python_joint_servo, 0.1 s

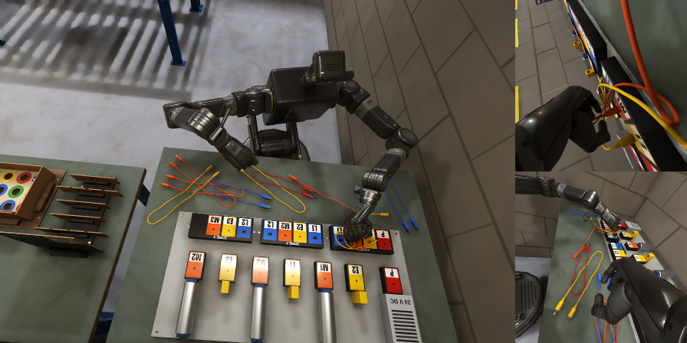R joints 139 79 -78 102 128 -93 -2, 419 -321 986, -18 19 -97, 71 70 0, 12, tips 17 28 107, 18 66 108, 6 43 74, -10 41 66, -21 39 59. L joints 107 29 -77 87 50 -39 -40, 761 36 894, 92 9 -38, -8 100 5, 7, tips 17 -31 106, 18 -63 108, 7 -44 75, -10 -40 66, -21 -39 60. Torso joints 87. Base. Camera 861 -424 1742, -45 16 -88, 20 98 8
right.servo_j([2.424, 1.377, -1.369, 1.788, 2.228, -1.624, -0.032])
right.gripper.move(0.012)
right.move_thumb(0.017, 0.028, 0.107)
right.move_index(0.018, 0.066, 0.108)
right.move_middle(0.006, 0.043, 0.074)
right.move_ring(-0.010, 0.041, 0.066)
right.move_little(-0.021, 0.039, 0.059)
left.servo_j([1.859, 0.498, -1.335, 1.511, 0.878, -0.680, -0.703])
left.gripper.move(0.007)
left.move_thumb(0.017, -0.031, 0.106)
left.move_index(0.018, -0.063, 0.108)
left.move_middle(0.007, -0.044, 0.075)
left.move_ring(-0.010, -0.040, 0.066)
left.move_little(-0.021, -0.039, 0.060)
torso.move(0.087)
base.move(0.000, 0.000, 0.000)

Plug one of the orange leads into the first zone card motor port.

right.servo_j([2.423, 1.377, -1.369, 1.789, 2.228, -1.623, -0.033])
right.move_little(-0.022, 0.039, 0.059)
left.servo_j([1.860, 0.492, -1.337, 1.499, 0.882, -0.676, -0.709])
left.gripper.move(0.008)
left.move_little(-0.022, -0.040, 0.059)
